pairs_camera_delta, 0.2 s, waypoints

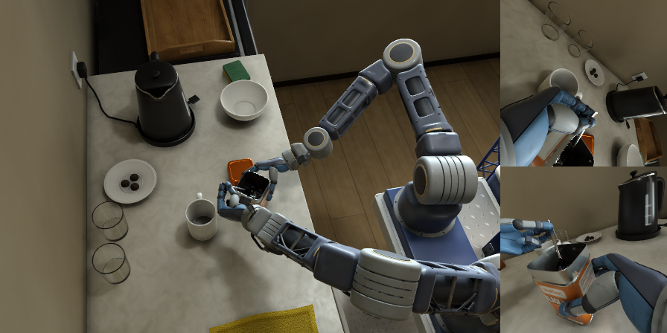R 15 68 1300, -39 92 -6, -90 -37 24, 71, tips 13 0 105, 18 85 106, 3 81 105, -10 79 102. L -62 53 1198, -20 -78 59, 75 -51 -42, 0, tips 12 -33 104, 19 -43 106, 4 -43 105, -8 -35 48. Camera 1178, 1 -55 -84

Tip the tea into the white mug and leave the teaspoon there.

R: position x=+0 y=+0 z=+0 rotation rx=+0.1 ry=+0.0 rz=+0.0 grip=-15 thumb thumb_x=+1 thumb_y=+18 thumb_z=+0 index index_x=+0 index_y=-7 index_z=+1 middle middle_x=+0 middle_y=-5 middle_z=+0 ring ring_x=+0 ring_y=-1 ring_z=+0 | L: position x=+6 y=-7 z=-8 rotation rx=-2.2 ry=-6.5 rz=+3.0 thumb thumb_x=+2 thumb_y=-15 thumb_z=-6 index index_x=-1 index_y=+8 index_z=-3 middle middle_x=+0 middle_y=+6 middle_z=-3 ring ring_x=+0 ring_y=+0 ring_z=+0
